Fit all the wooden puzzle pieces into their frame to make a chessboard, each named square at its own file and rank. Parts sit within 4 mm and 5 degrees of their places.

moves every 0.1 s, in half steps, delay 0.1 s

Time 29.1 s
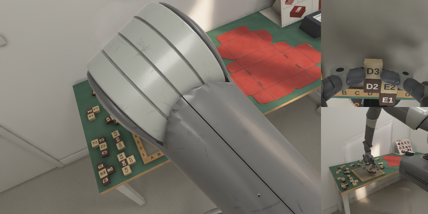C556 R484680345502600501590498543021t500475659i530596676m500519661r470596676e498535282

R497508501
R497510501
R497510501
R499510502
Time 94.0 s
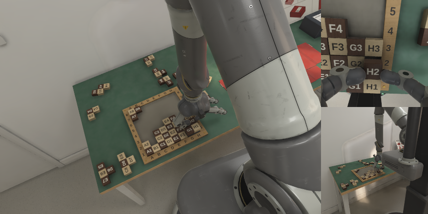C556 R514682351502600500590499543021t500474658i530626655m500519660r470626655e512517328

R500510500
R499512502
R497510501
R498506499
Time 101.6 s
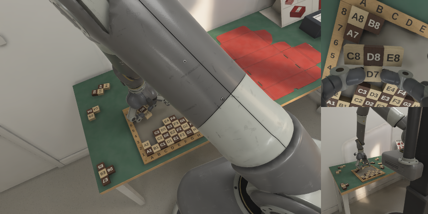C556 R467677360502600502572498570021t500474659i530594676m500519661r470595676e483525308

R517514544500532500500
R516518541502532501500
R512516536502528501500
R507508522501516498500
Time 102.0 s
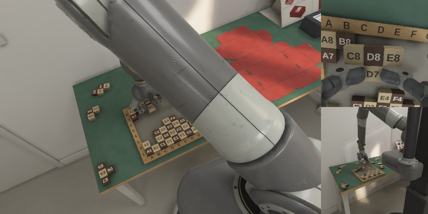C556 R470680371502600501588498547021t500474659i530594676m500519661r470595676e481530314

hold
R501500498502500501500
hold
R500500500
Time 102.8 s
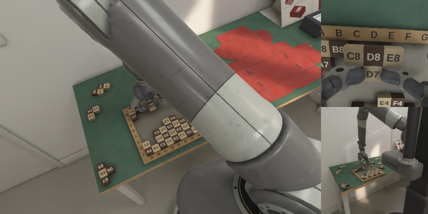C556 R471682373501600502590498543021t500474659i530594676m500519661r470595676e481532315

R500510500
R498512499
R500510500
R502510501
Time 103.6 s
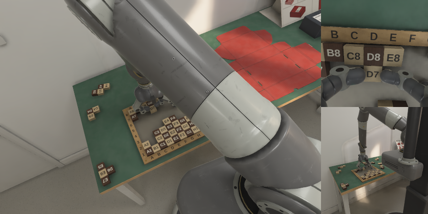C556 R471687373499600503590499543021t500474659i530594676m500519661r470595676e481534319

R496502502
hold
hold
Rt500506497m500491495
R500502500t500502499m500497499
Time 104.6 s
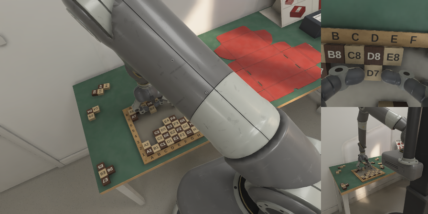C556 R470686373500600503590499543025t500472659i530594676m500521661r470596676e481534318

R450472496t500492499i500520489m500512499r500520488
R421480494i500520488r500520487
R397488493499500497500t500498499i500516489r500514490
R388496492i500511491m500501500r500510492
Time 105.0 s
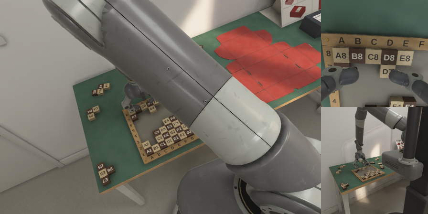C556 R462680373499600503590499543044t500464658i530610668m500532660r470611668e477533311

R388502492498502499500i500507494r500506495
R388502492
R388502492500500500500r500503497
R390504490500500500500i500501499
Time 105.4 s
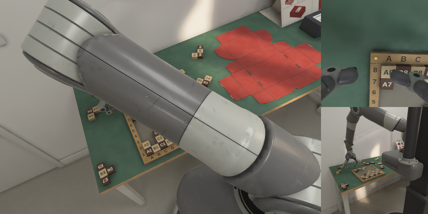C556 R435679371501600502591498541048t500463658i530623658m500534660r470623659e467543304

R390506490500500500500
R397510493500500500500r500503497
R407516492r500504496
R428520494
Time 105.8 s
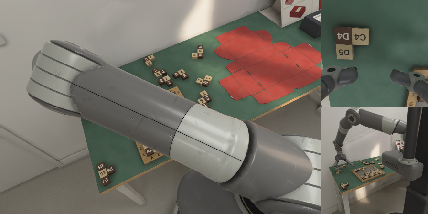C556 R413680368503600501591497541048t500463658i530624657m500534660r470622660e460558302

R449518498499500502500
R476510501r500503497
hold
hold
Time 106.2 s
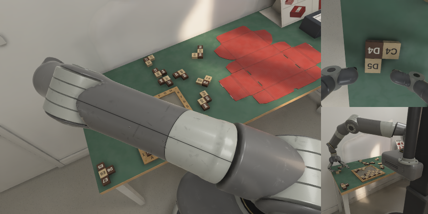C556 R398684367504600501591496541048t500463658i530624657m500534660r470622660e457569304

hold
R498512503502502501500t500504500m500496500
R497522505m500495500
R498524503t500504500m500495500
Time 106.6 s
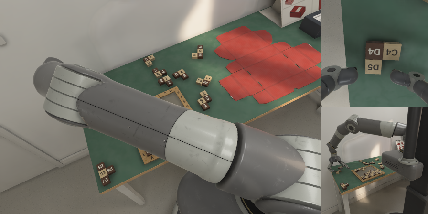C556 R398685367502600501591497541047t500464658i530624657m500534660r470621660e457570304

R501518503499500502500t500506500m500495500
R502510501t500506500m500495500
Rm500495500
Rt500504500m500495500
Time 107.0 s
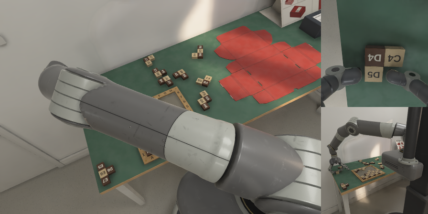C556 R398689368502600501591498541034t500470658i530624657m500527660r470621660e457573305

Rm500495500
Rt500503500m500495500
Rt500503500m500495500
Rt500504500m500495500
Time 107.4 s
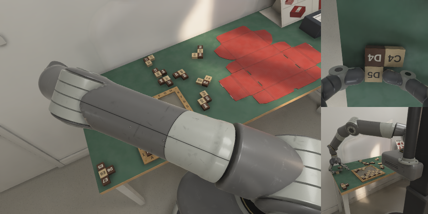C556 R398689368502600501591498541025t500473658i530624657m500521660r470621660e457573305

Rt500504500m500495500
Rt500501499m500497499
Rt500503497i500495504m500493496r500501499
Rt500506496i500493506m500490494r500496503
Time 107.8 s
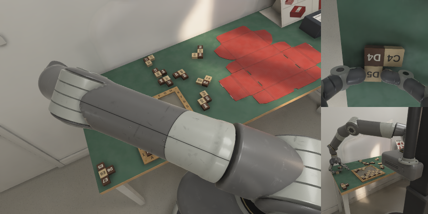C556 R398689368502600501591498541021t500475659i530624657m500519661r470621660e457572305

Ri500492506m500489494r500493506
Ri500504497r500503498
Ri500506495r500503498
hold
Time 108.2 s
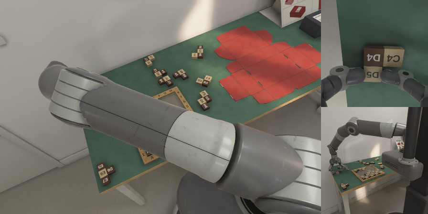C556 R398689368502600501591498541021t500474658i530619662m500519660r470615665e457572305

Ri500504497r500502498
hold
Rr500503498
hold
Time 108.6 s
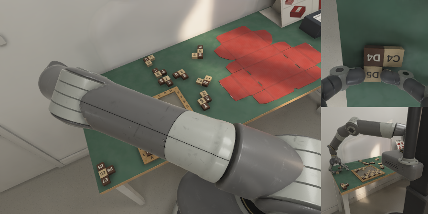C556 R398689368502600501591498541021t500474658i530626656m500519660r470616664e457572305

hold
hold
hold
R500490500i500502498r500507494
R500478500
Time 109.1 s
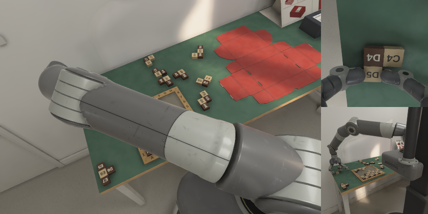C556 R398689368502600501591498541021t500474658i530625657m500519660r470620661e457572305

R500466500
R506460499500498500500
R524460496500490500500
R548464493500482500500
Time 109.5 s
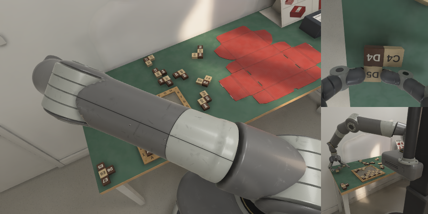C556 R399682368501600501591498542021t500474658i530625657m500519660r470626656e458567304

R569474490500474500500
R580482490500468500500
R583490490500468500500
R586496489500468500500
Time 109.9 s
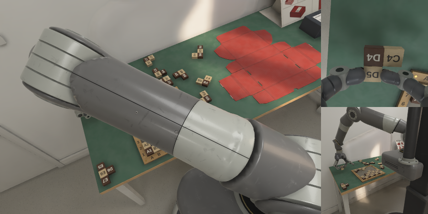C556 R415676366500600502580499561021t500474658i530625657m500519660r470626656e463551302

R586498489498468499500
R586498489498468499500
R584498488498468499500
R584498488498466499500
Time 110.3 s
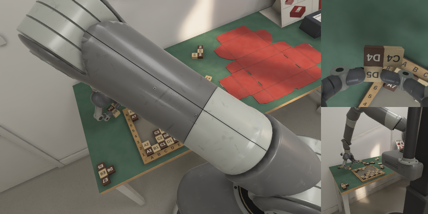C556 R434676363499600502562499579021t500474658i530625657m500519660r470626656e471537305

R586496489499466502500
R586498489499468502500
R584500488498468499500
R583502490498468499500
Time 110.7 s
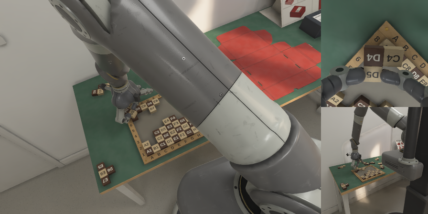C556 R453676361498600501539500592021t500474658i530625657m500519660r470626656e482527310

R585508491498468499500
R583514490497470501500
R568516492497476501500
R549514494498474499500
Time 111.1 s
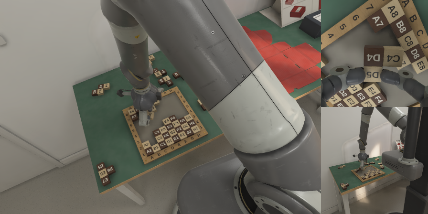C556 R471678359497600499515501599021t500474658i530625657m500519660r470626656e493522318

R527508496500446500500
R508502498500416500500
R502500501502402501500
R499500502502400501500
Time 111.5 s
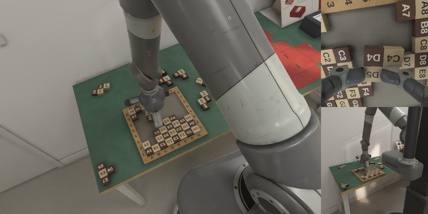C556 R476680358498600499465501594021t500474658i530625657m500519660r470626656e500521324

R500500500502400501500
R500500500502402501500
R500500500502402501500
R500498500503400502500
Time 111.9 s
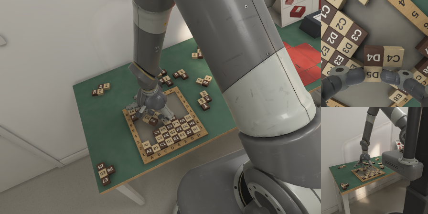C556 R476680358498600499409499542021t500474658i530625657m500519660r470626656e507521329

R500498500503400502500
R502500501502406501500
R502506501500432500500
R500510500500462500500
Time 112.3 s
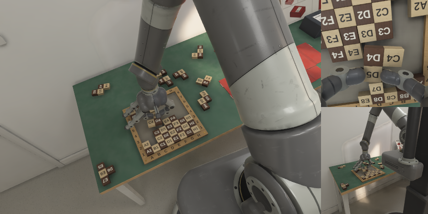C556 R476680358498600499405498469021t500474658i530625657m500519660r470626656e513522334

R498508499500484500500
R498502499502496501500
hold
R503500499500500500500
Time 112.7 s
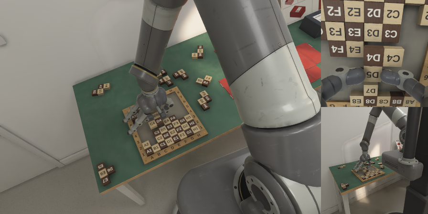C556 R476681358498600499409497458021t500474658i530625657m500519660r470626656e514523335

hold
R500500500
hold
R498504499498500499500
R500508500499500497500
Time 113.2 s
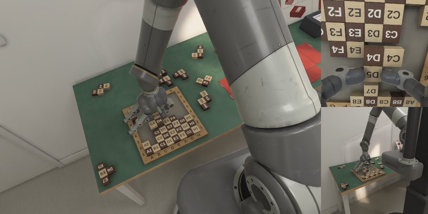C556 R476681358498600499409498458021t500474658i530625657m500519660r470626656e514523335

R500512500499500497500
R498512499
R500510500
R500510500
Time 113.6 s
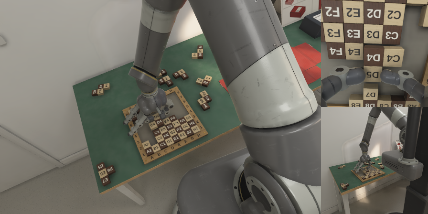C556 R476684358499600498409499458021t500474658i530625657m500519660r470626656e512525336

R500510500
R500510500
R502510501
R503510499
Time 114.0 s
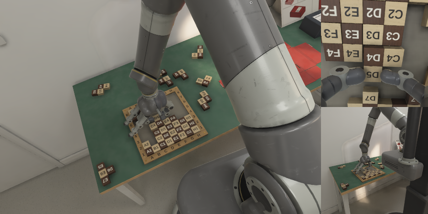C556 R476686358499600498409499458021t500474658i530625657m500519660r470626656e511527337

R504506498
R506502499
hold
hold
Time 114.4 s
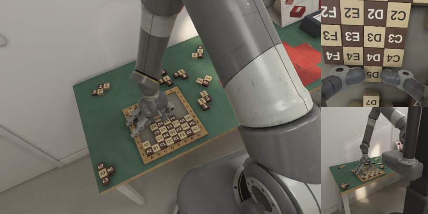C556 R476687358499600498409499458021t500474658i530625657m500519660r470626656e511528338

hold
Rt500504498i500501499m500494497
R500502500t500501500i500501500m500499500
Rt500498500m500501500
R500498500t500497500m500503500
R500482500t500495500i500500501m500505500
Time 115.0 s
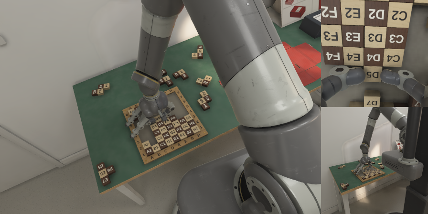C556 R477688358499600498409499458022t500474659i530625657m500519661r470626656e511528338

R499468497500496500500t500491500m500512500
R488466485500488500500t500491501i500499501m500513500r500499501
R475472472500476500500t500493500
R462480456500462500500t500497500
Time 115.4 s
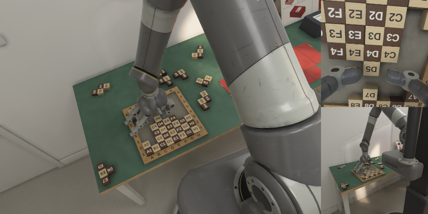C556 R476682357499600499411499454039t500467659i530624657m500529661r470626656e513524335

R452486445500452500500i500503497
R448494437500448500500t500500499
R448500437500446500500
R448502437500448500500
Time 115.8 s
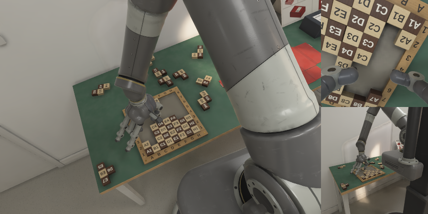C556 R466679345499600499433499426047t500464658i530622659m500534661r470625657e508522331

R448502437499448502500
R448502437499448502500
R447500439500448500500
R447500439500448500500
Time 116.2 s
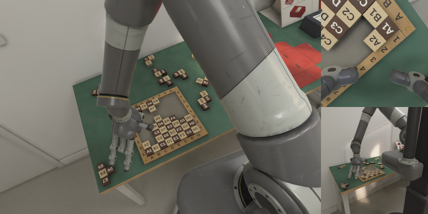C556 R454679331500600498468498405047t500464658i530622659m500534661r470625657e501523327

R448500437497446501500
R447502439497446501500
R448506440500448500500e460518481
R452512442500452500500
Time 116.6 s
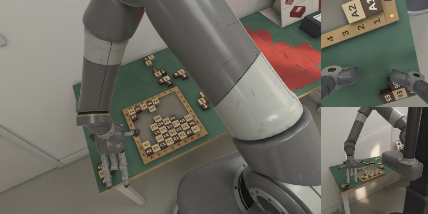C556 R442679317501600497510497401047t500464658i530622659m500534661r470625657e494527325

R456516447499458502500
R466518461499466502500
R477516473499476502500
R488510485500488500500
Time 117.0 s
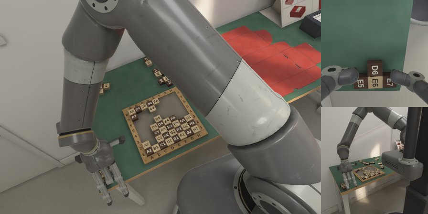C556 R432683306501600498542497409047t500464658i530622659m500534661r470625657e486532322

hold
hold
hold
R497512501t500503500i500503498m500497499
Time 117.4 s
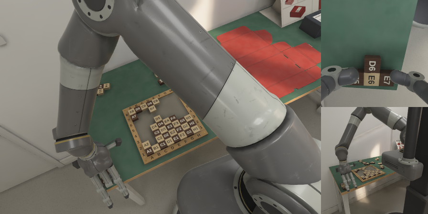C556 R431684304502600498547497412047t500464658i530622659m500534661r470625657e484534321

R496522502499502502500t500504500m500496499
R498524503m500495499
R501518503t500506500m500495500
R500510500t500505500m500495500
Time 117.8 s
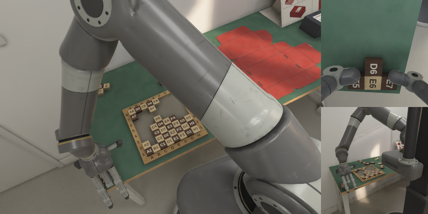C556 R430688304501600497546497411041t500467658i530624657m500531660r470625657e482537322

Rt500505500m500496500
Rm500495500
Rt500503500m500495500
Rt500503500
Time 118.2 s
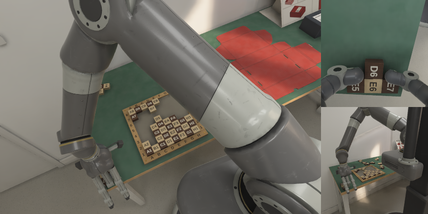C556 R430689304501600497546497411030t500472658i530625657m500525660r470625657e481537322

Rt500503500m500495500
Rt500504500m500495500
Rt500504500
Rt500499500m500499500
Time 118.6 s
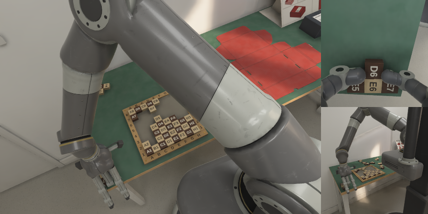C556 R430689304501600497546497411022t500475658i530625657m500520660r470625657e481537322

Rt500502498i500498502m500496498r500498501
Rt500504497i500493506m500492496r500495505
Rt500506497i500493506m500489495r500493506
Ri500492506r500492506
Rt500507497i500492506m500488495r500492506
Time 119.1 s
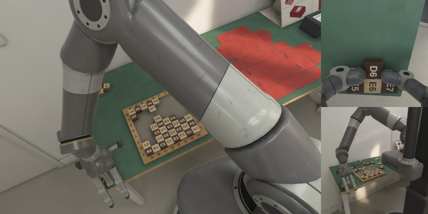C556 R430689304501600497546497411022t500475658i530620661m500520660r470621660e481537322

Ri500492506r500492506
Ri500492505r500492505
Ri500492505r500492505
Ri500492505r500492505
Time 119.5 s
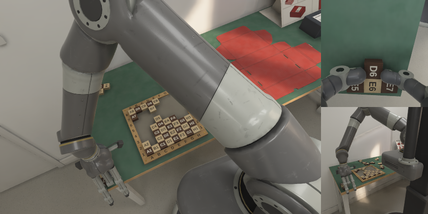C556 R430689304501600497546497411021t500475658i530610668m500519660r470611668e481537322

Ri500492505r500492505
Ri500507496r500507496
Ri500507496r500507496
hold
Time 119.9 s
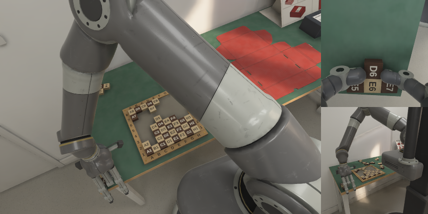C556 R430689304501600497546497411021t500475658i530603672m500519660r470604672e481537322

Ri500507495r500506495
Rr500506496
Ri500507495r500507495
Ri500506495r500506495
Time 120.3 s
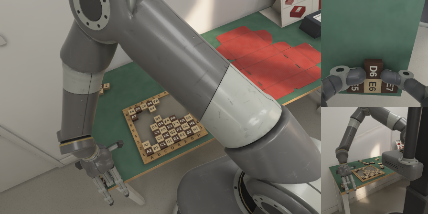C556 R430689304501600497546497411021t500475658i530612667m500519660r470612667e481537322

Ri500506495r500502498
hold
hold
R500490500i500506495r500506495
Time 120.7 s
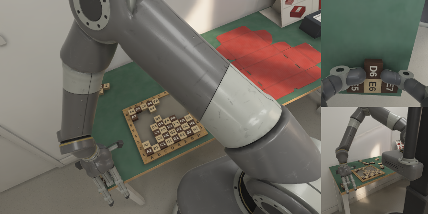C556 R430689304501600497546497411021t500475658i530620661m500519660r470615665e481537322

R500478500
R500466500
R503462502r500506495
R517462521500510500500
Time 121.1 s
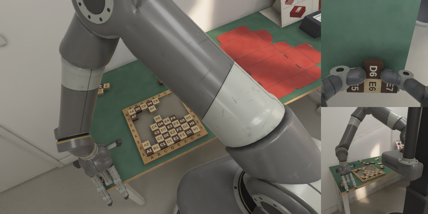C556 R430685304501600497546497411021t500475658i530626656m500519661r470617664e484534322

R532466542500522500500r500505495
R543474562502530501500
R552484574502534501500
R555492577500536500500
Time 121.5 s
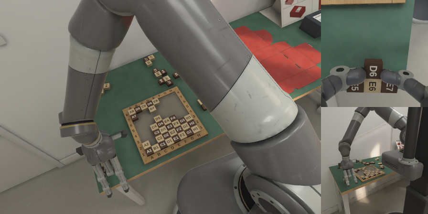C556 R435678311500600498536498407021t500475658i530626656m500519661r470619662e492527324

R555496577500538500500
R555496577502536501500
R554496575502536501500
R555498577503536499500
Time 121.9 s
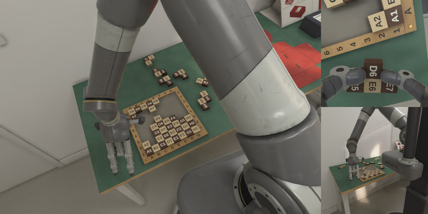C556 R448676330498600499505499400021t500475658i530626656m500519661r470617664e503523328

R554498578503536499500
R555500577503536499500
R554502575502536501500
R555508577502536501500
